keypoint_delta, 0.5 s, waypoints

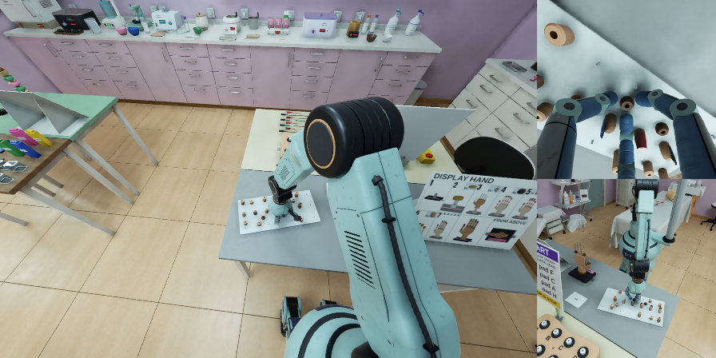R 46 737 338, 0 100 -1, -97 0 -24, 26, tips 0 -21 147, 18 10 146, -18 10 146. Base. Camera 763, 0 81 59, 100 0 0

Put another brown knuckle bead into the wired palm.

R500502498491500501508501505t500505500i497498501m504498501 B500500500
